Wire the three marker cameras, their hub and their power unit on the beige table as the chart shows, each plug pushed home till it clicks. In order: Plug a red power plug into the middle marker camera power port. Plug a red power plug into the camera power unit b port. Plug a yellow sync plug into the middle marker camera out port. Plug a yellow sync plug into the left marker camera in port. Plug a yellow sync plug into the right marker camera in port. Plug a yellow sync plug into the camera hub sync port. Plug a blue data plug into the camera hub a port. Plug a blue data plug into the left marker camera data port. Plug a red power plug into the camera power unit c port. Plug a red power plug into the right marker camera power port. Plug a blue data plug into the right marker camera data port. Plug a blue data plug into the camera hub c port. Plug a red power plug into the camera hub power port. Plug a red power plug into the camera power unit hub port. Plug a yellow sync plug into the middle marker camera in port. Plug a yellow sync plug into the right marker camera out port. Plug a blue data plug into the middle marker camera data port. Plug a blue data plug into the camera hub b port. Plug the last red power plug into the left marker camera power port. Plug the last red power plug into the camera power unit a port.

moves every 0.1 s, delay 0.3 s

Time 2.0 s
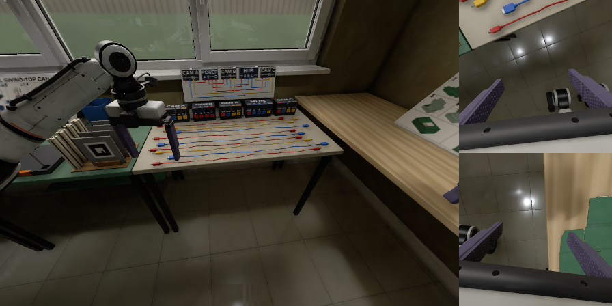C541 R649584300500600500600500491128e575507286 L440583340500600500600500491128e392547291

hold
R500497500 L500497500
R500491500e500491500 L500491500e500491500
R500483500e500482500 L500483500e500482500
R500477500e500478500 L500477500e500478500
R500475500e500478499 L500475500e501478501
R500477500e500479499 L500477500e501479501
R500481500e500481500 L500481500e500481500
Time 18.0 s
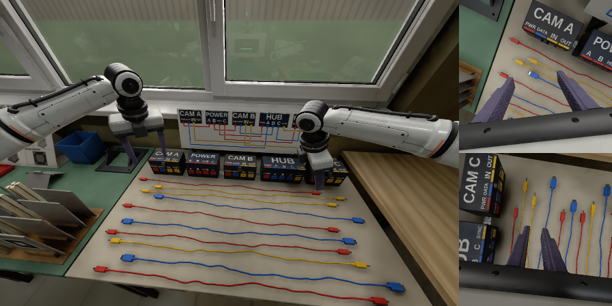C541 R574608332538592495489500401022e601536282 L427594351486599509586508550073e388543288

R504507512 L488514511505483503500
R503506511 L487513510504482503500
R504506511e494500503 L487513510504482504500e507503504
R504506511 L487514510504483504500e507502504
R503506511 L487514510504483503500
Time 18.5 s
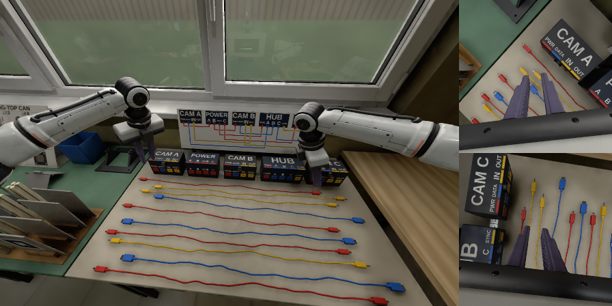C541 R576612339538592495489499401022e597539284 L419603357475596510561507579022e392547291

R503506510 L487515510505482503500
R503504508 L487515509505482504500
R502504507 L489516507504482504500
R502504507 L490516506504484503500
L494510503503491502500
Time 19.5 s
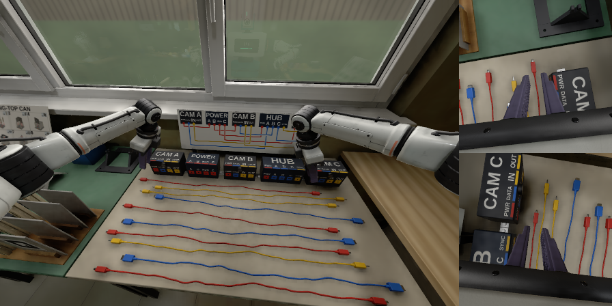C541 R579617346538592496490500401022e593542287 L408617365461592504511500599022e400552295

R514532498500499500500 L487532496
R518538498 L485538498500499500500
R516536498e504514496 L486535500e500511497
R512529499 L488528500e500507498
R509520499 L491521500
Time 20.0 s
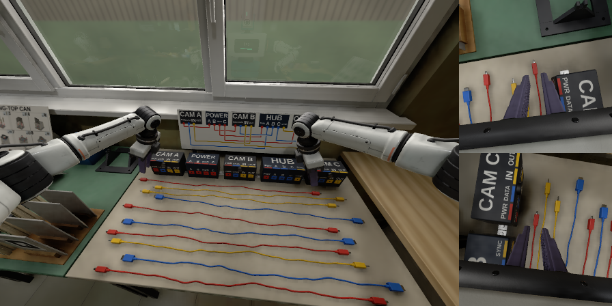C541 R582624346538592496490500400022e594545286 L405624364461592504511500599022e398556294

R506514499 L494515501
R505510500 L497509501
R502505500 L499504500
R500501500 L499501500
hold
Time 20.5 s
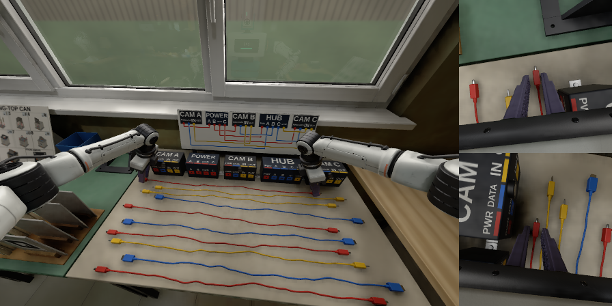C541 R589639345538592496490500400022e595552285 L399639364461592504510500599022e399561293

L500500500
R500500500500500500478 L500500500500500500477
hold
hold
hold
hold
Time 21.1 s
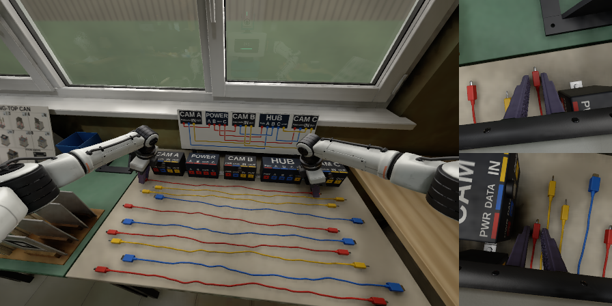C541 R589640345538592496490500400022e595552285 L399640364461592504510500599022e399561292

hold
R499498500 L501498500
R494488499500497500500 L506488497500503500500
R488476499500494500500 L512477494500507500500
R483474498500490500500 L515475493500512500500
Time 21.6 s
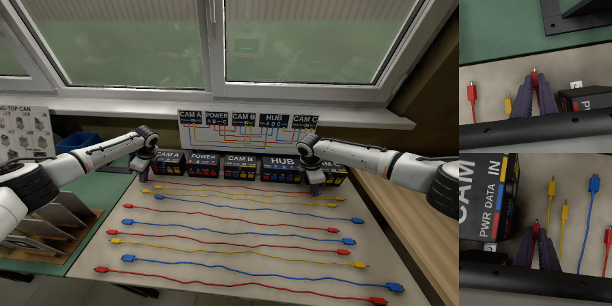C541 R589640345539592496491500400012e595552285 L399639364461592504510500599012e399561292

R480479499500486500500 L517480494499516500500
R477483500500484500500 L520485495499517500500
R475486500499484500500e498489502 L522488495500517500500
R473489501500483500500e495490504 L523490496500518500500
R472492501500483500500 L524492497499518499500
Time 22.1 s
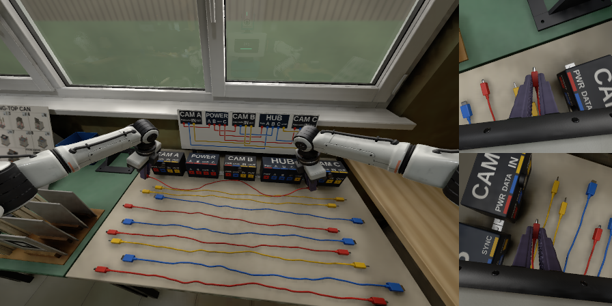C541 R579628345538592505512501401012e597546284 L407628361463592513534500594012e392557289

R472494502500484500500 L525494497499517499500
R471497502500484500500 L525496497500517500500
R471497503500484500500 L526497498500518500500
R471498503500484501500 L526498498500518500500
R471499502500483501500 L526499499500518500500e501498502
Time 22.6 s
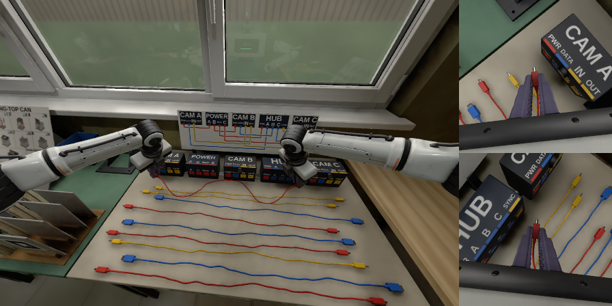C541 R566624346536592516540500408012e595544285 L419625359469592524561500580012e390556288

R471500502500483500500e490496505 L526500498500517500500e502498503
R471499502500484500500 L526499498499517499500e501497502
R471499502500484500500 L526500498499518499500
R471500502500483500500 L526500499500518500500
R471500502500483500500 L526501499500518500500
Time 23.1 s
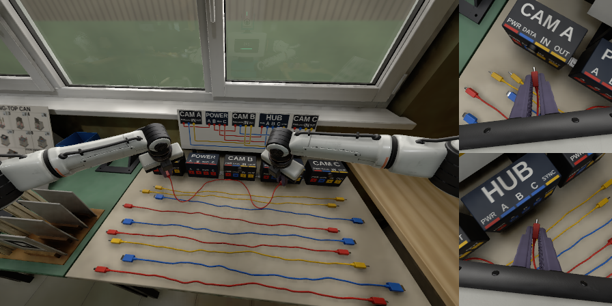C541 R549623347529592526567500426012e590542288 L434623358478592533584500554012e390555288

R471499503500484501500 L526502499500518499500
R472499503500484501500 L526503500500517499500
R471499503500484500500e489496504 L525504501500517500500
R471499502500483500500 L525505501500518500500
R471499502500483500500 L524508503501517500500
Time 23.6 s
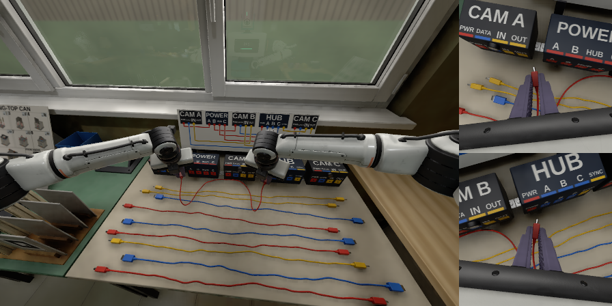C541 R532622349518592534588501453012e584542291 L450624357493592538598500519012e393555290

R471500502500484500500 L521512505501515500500
R471500502500484500500 L514516507500509500500e510504505
R473499502501485501500 L507516507e509504504
R484499502501491501500 L503510504e505503502
R494500501500496500500
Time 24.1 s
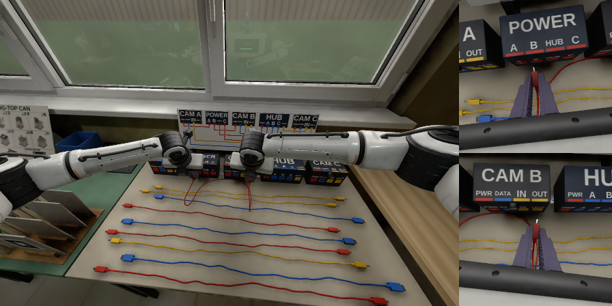C541 R517622350508592538598500480012e578541293 L461628359503592539600500492012e396557292

R499500500
hold
hold
hold
L500499501
L500499503
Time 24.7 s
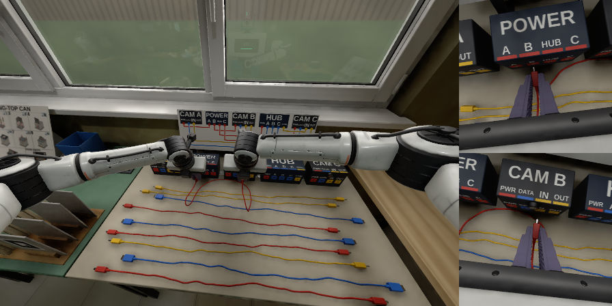C541 R511622350503592539600500492012e575542293 L462632360503592539600500492012e398558293

L500499504
L500499504
L501500505
L501500505
L501499506
L500499506
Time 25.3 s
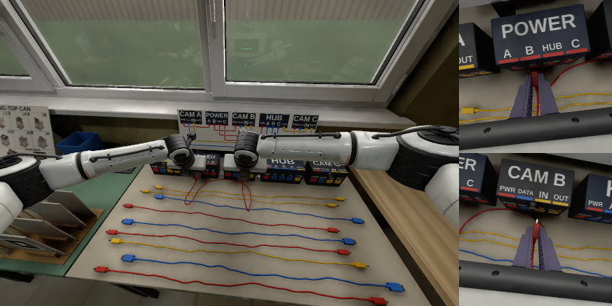C541 R511622350503592539600500492012e575542293 L462632362503592539600500492012e399558293

L501499507
L501499509
L501499510
L501499511
hold
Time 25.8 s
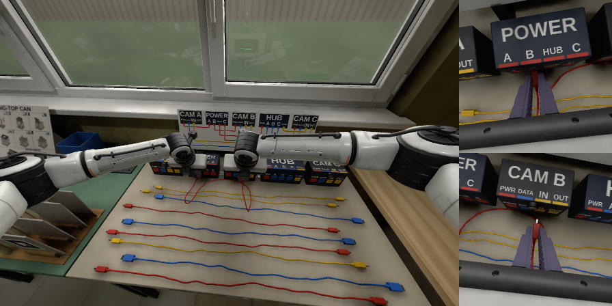C541 R511622350503592539600500492012e575542293 L462632364503593537600500492012e401558294

L500499505
L500499502
L500499500
L500499498
hold
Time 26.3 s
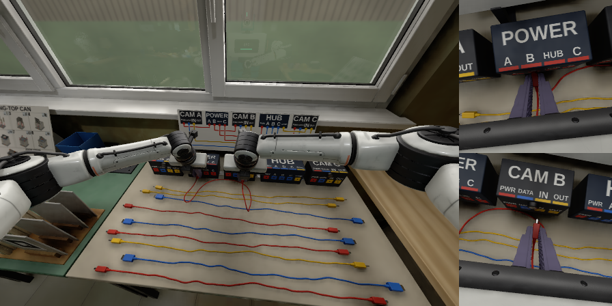C541 R511622350503592539600500492012e575542293 L462632364503593537600500492012e401558294

hold
L500499500
hold
hold
hold
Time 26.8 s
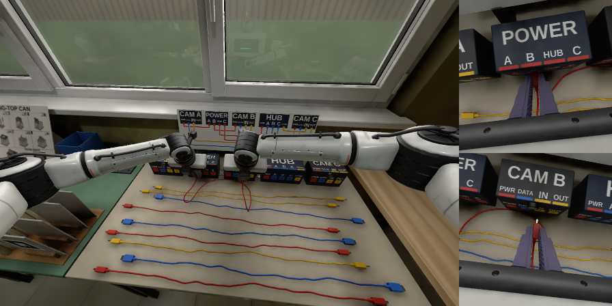C541 R511622350503592539600500492012e575542293 L462632364503592539600500492012e400558294

L500500499500500500514
L500500499500500500511
hold
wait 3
L500499500
L499490496
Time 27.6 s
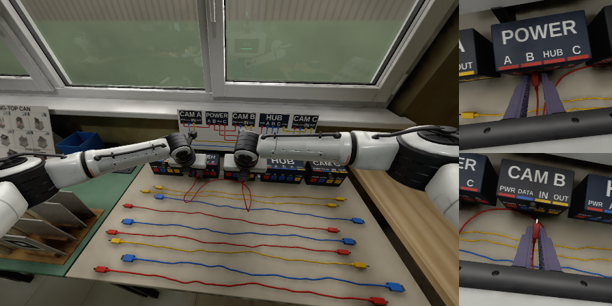C541 R511622350503592539600500492012e575542293 L462632364503592539600500492023e400558294

L498480490
L489473485
R498500500 L478471482
R484501503 L465478482
R469504507 L459489485
R465512510 L470497491
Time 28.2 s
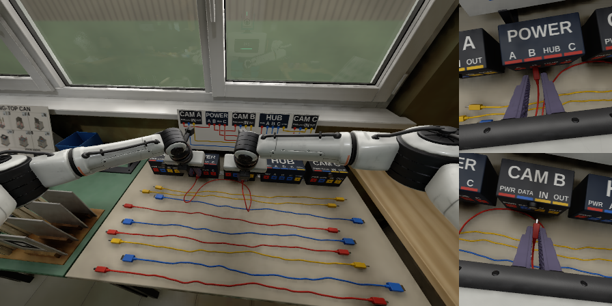C541 R511622350503592539600500492012e575542293 L460624360503592539600500492023e396555292

R471519513
R483521513501501500500
R494519511
R499512506
hold
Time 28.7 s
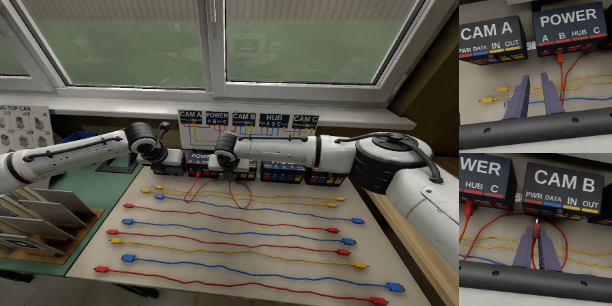C541 R498627354503592538600500492012e560547295 L446618354504592539600500491023e383552282

hold
hold
hold
hold
R500500501
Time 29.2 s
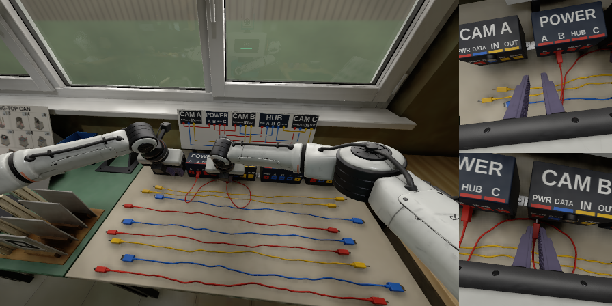C541 R496632357504592539600500491012e556550295 L446618354503592539600500492023e383552283

R500500503
R500500504
R500500504
R501500504
R501499505e499497500
R501499506e498497500
R501499507e497499500
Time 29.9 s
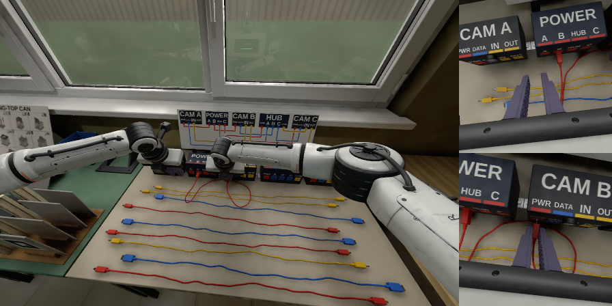C541 R496632359504592539600500491012e555551295 L446618354503592539600500492023e383552283

R501499508
R501499509
R501499511
R501499511
R501499509
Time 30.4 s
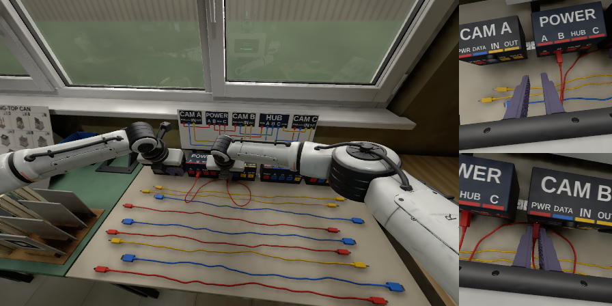C541 R496632360504593538600500491012e554550295 L446618354503592539600500492023e383552283

R501499507
R501499504
R501499502
R500499500
R500499499
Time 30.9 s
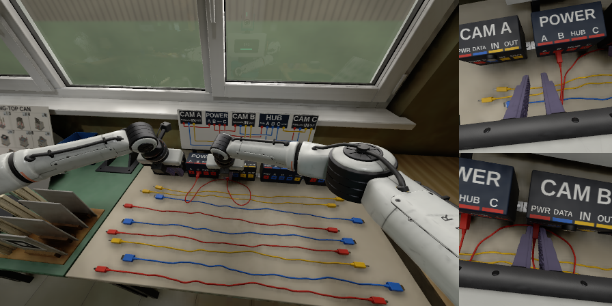C541 R496632361504593537600499491012e553551295 L446618354503592539600500492023e383552283

hold
hold
R500499499500500500514
R500499499500500500511
hold
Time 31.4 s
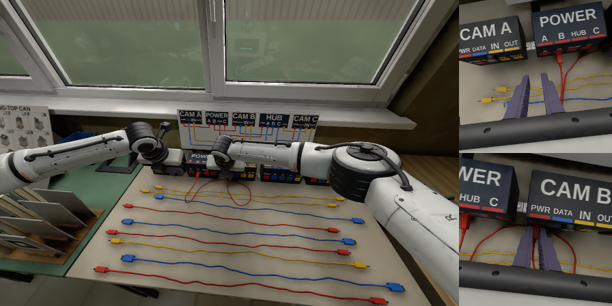C541 R496632361503592539600500491012e554550294 L446618354503592539600500492023e383552283

hold
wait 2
R500495498 L498501500500497500500
R499485494 L495503499500490500500e501497502
R506478490500504500500 L493504499500486500500e503499503
R520474486500512500500 L492503499500485500500
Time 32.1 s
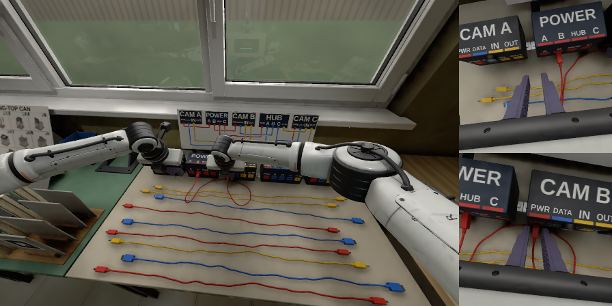C541 R496632361504592539600500491023e555550295 L445618354503592539600500492023e383552283

R533478486499517500500 L492504499500484500500
R542488488499519500500e529488498 L492505499500484500500
R548496490499519500500e529491497 L492504500500484500500e506503505
R550499491499519500500e530495495 L492503500500484500500e506500505
R550500492500519499500e528498494 L492503500500485500500
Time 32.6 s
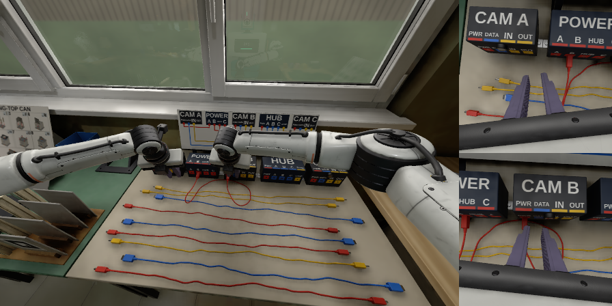C541 R504621355509592538597500476023e563544295 L442620353494592538599500516023e385553284

R549502492499519499500e527498493 L492505499500485501500
R549502492499519500500 L492505499500485500500
R549501492500519500500 L492504499500485500500
R549501492500519500500 L492504499500484500500
R549501493499518499500 L493504499500484500500
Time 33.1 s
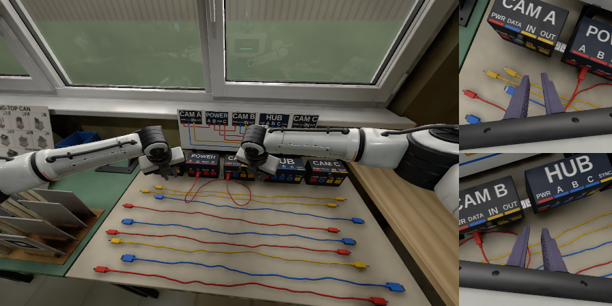C541 R534620350523592531580500440023e583540291 L437622353482592534588500547023e389554287

R549501493499518499500e522496490 L493504499500485500500
R549501492500519500500 L492504500500485500500
R549500492500519500500 L492504500500485500500
R549501492499519500500 L492504499500484501500
R548501493500519500500 L493504499500484501500
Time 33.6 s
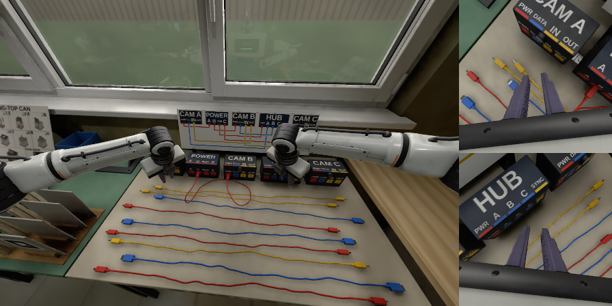C541 R561620345533592521554500416023e597540284 L433625353473592527570500571023e392556289

R549502493500518499500e517499488 L493505499500485500500
R549504493500518499500e514500488 L492504499500485500500e505500503
R548507493500519500500e513503489 L492504499500485500500
R544513493500518500500 L493504500500485500500
R535520495500516500500 L492505499500485500500
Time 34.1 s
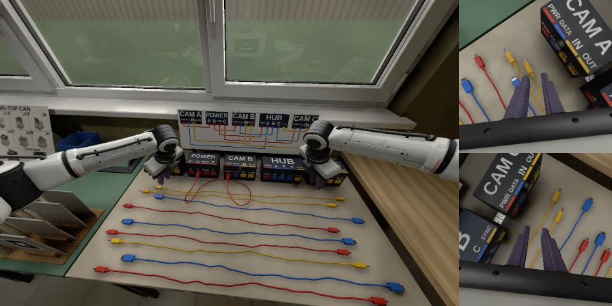C541 R585621341537592510524500403023e606540278 L429627352466592519548500588023e395558291

R523519498500512499500 L494503500500488500500
R510509500
hold
L500500499501500500500
L500500500
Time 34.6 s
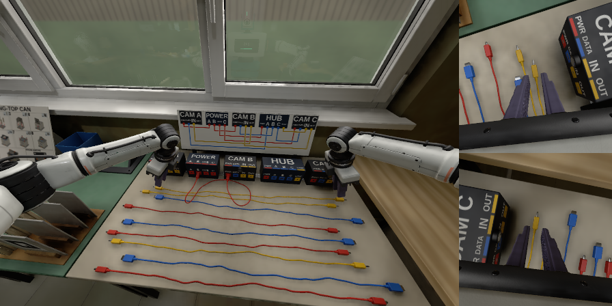C541 R606629338538592497493500400023e610545275 L425630352462592508522500597023e398560292

hold
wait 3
L500500501
hold
hold
hold
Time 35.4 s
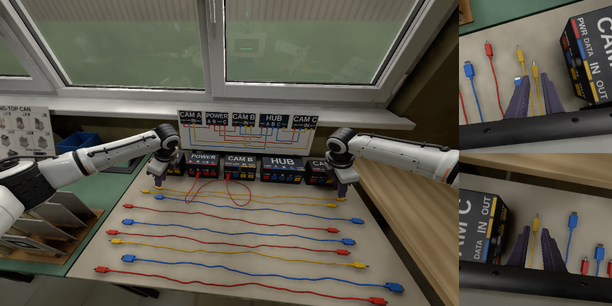C541 R607630339539592497493500400023e610546275 L425630352462592509521500598023e398560292

R504511499 L496510500
R508520499 L491519501
R508521499 L490521502
R506516500 L493516501
R505512500 L495512500
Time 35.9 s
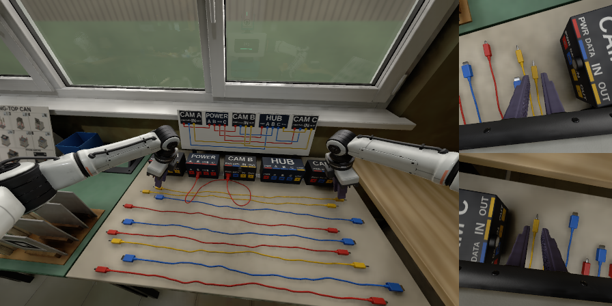C541 R609634338539592497493500400023e609548275 L423634352462592509521500598023e398561292

R504509499 L496509501
L498504501500500500500
R501501500
L500500500
hold
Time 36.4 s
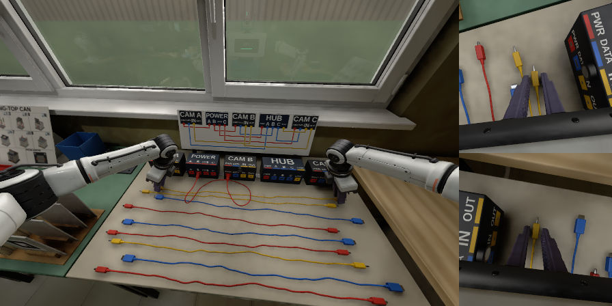C541 R611640338539592497493500400023e609551275 L420640353462592508521500598023e398564291

R500500500500500501477 L500500500500500500477
hold
hold
hold
hold
hold
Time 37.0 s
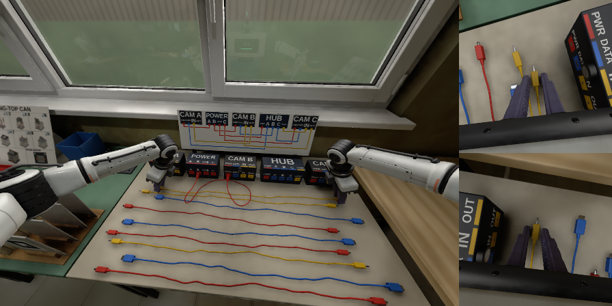C541 R611640338538592497493500400012e609551274 L420640353462592508521500598023e398564291

R499498500 L500499500
R492486501500497500500 L504490499500502500500
R484473502500493500500e503484500 L508482499500506500500
R478471502500488500500e503482500 L507483499500511500500
R473476502500484500500 L504489499500514500500
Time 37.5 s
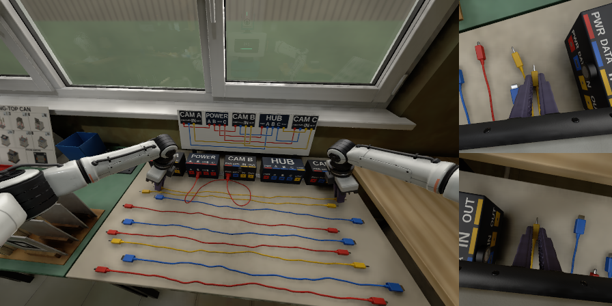C541 R610638338538592498494500400012e610550274 L421638353462592509522500597012e398563291

R469482503499483500500 L503492499500516500500e488491495
R467487504499483500500 L503492500499517500500
R464492505500482500500 L503493500499517500500
R463494505500482500500 L504493500500516500500
R464496505500482500500e491496508 L503492500500516500500
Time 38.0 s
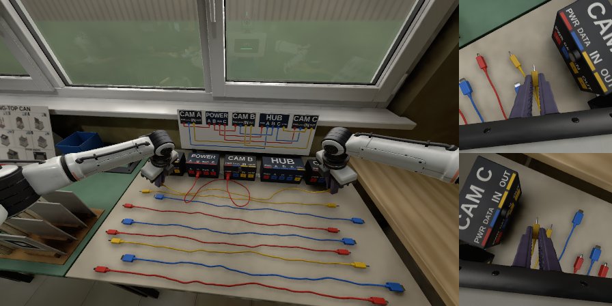C541 R595625340538592509523500403012e610542275 L424631352466592519548500588012e392558289

R464499505500482500500e490495509 L503492501500517500500
R463500505500482500500 L503493501500517500500
R463500505500482501500 L503494501500516500500
R464499505500483501500 L503492502500516500500
R464500504500483500500 L503493503500517500500
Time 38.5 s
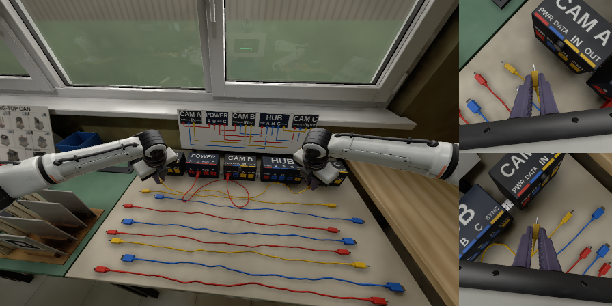C541 R576623342534592520552500415012e606540278 L425627352472592528571500570012e388556286

R463500505500482500500 L503494504500517499500e493493494
R463500505500482501500 L502495506500516499500e493492494
R464501505500482501500 L502498507500516500500
R464501505500482500500 L501501507500517500500
R463500505500482500500e484498509 L500503507500517500500
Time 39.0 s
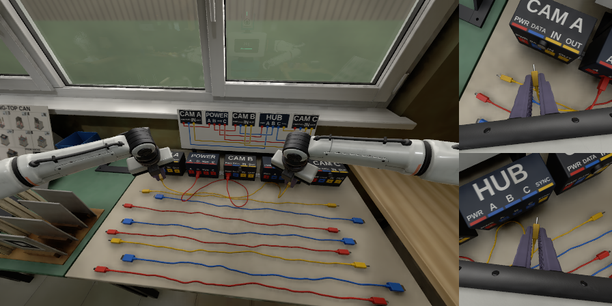C541 R556623345525592530578500437012e600541283 L427624354483592535590500544012e383554282

R463501505501482500500 L500504506500516500500
R464503507501482501500 L501506506500516500500
R465505508500483501500 L501506506500517500500
R467509509500484500500 L500508506500516500500
R471513510500485500500 L500510507500513500500
